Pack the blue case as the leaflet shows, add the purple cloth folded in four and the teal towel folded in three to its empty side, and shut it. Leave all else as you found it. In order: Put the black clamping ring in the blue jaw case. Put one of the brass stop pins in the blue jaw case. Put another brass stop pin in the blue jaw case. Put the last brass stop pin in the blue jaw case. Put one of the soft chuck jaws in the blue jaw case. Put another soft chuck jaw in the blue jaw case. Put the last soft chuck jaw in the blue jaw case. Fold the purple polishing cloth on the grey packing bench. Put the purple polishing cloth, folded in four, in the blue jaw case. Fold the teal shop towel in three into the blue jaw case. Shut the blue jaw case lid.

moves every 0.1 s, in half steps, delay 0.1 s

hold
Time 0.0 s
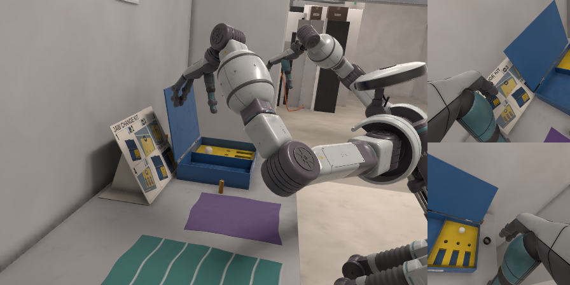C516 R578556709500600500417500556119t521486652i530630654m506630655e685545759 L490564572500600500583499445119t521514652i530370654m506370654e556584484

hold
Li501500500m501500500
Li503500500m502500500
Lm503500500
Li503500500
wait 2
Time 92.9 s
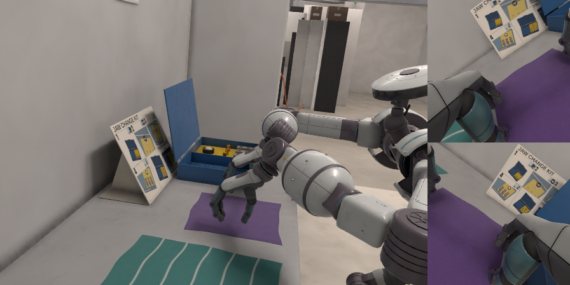C516 R537642584499600501401499517050t522523653i534593654m509593654e591596691 L526641523499600500599501483050t521477653i534407654m509407655e606595416

R498532501 L498530501
R498528501 L500528500
R500518500 L500516500
R500514500 L500508500
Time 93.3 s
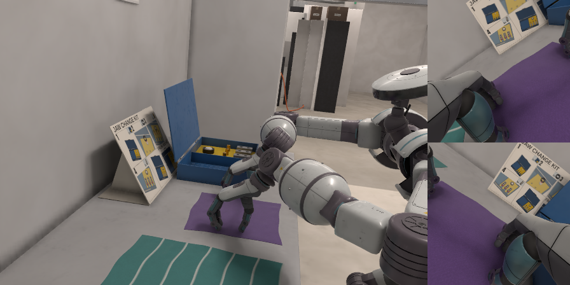C516 R536648584499600500401499517050t521523653i534593654m509593654e592600691 L525648523499600500599501484050t521477653i534407654m509407655e606597416

R500514500500498500500
hold
Rt500499500
R500512500t500502500i499497500m500498500 Lt501497500i500502500m500503500
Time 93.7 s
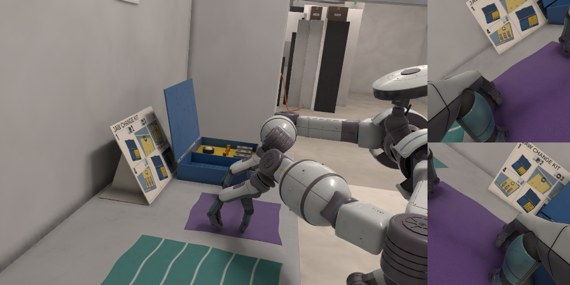C516 R536648584499600500401499516050t522523653i534593654m509593654e592600692 L525648523499600500599501484050t521477653i534407654m509407655e606597416

R500510500t500504500i499495500m500496500 Lt501495500i500505500m500505500
R500508500
Ri500495500m500496500 L497508500i500505500m500505500
Rt500504500i500496500m500496500 Lt500496500i500505500m500505500
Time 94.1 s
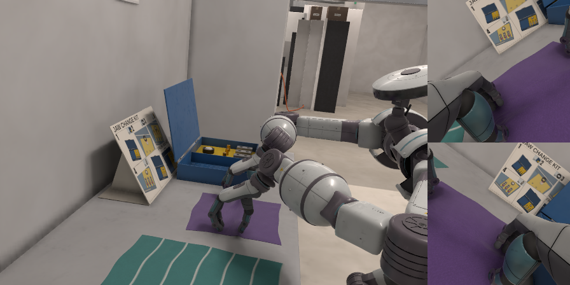C516 R536648584499600500401499516045t522524653i533588654m509590654e592600692 L525648523499600500599501484043t521474653i534411654m509411654e606597416

Rt500505500i500496500 Li500505500m500505500
Ri500496500m500496501 Lt500496500i500505500m500505500
Rt500505500i500496500m500496501 Lt500496500i500505500m500505500
Rt500506500i500496500m500496500 Lt500495500i500505500m500505500
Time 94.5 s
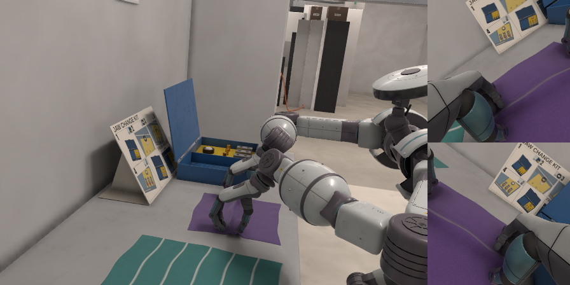C516 R536648584500600500401500516039t522525653i533583654m509585654e592600692 L525648523499600500599501484035t521473653i534417654m509417654e606597416

Rt500506500i500496500m500495500 Li500505500m500505500
Rt500506500i500495500m500495500 Lt500495500i500505500m500505500
Rt500507499i500495500 Lt500494500i500505500m500505500
Rt500508499i500495500m500495500 Li500505500m500505500
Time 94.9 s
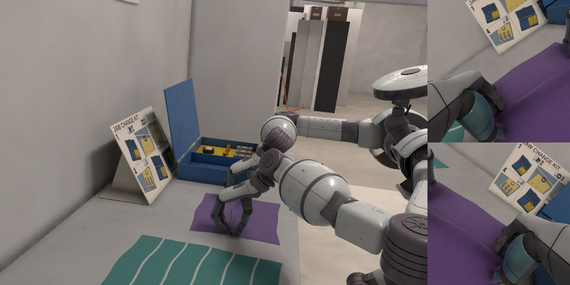C516 R537648584500600500401500516031t521528654i533578655m509579654e592600692 L525648523499600500599501484026t521470653i534423655m509423654e606597416

Ri500495500m500495500 Lt501494500i500505500m500505500
Rt500506500i500495500m500495500 Lt501493500i500505500m500505500
Rt500506500i500495500m500495500 Lt501493500i500505500m500505500
Rt500506500i500495500m500495500 Lt500493500i500505500m500505500
